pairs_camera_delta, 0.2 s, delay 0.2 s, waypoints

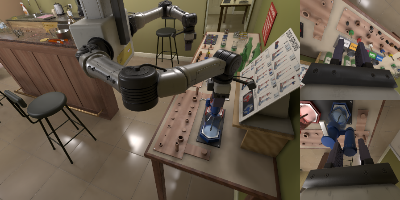R 277 1 666, 10 76 65, -21 65 -73, 38. L 258 -357 1104, 10 76 65, 8 -65 75, 29. Base. Camera 751, -10 -76 -65

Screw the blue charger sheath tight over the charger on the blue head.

R: position x=+0 y=+0 z=+1 rotation rx=-2.8 ry=-20.4 rz=-17.8 | L: position x=+1 y=+0 z=-1 rotation rx=-0.1 ry=-0.5 rz=+0.1 | base forward=+0 left=+0 turn_left=+0.0
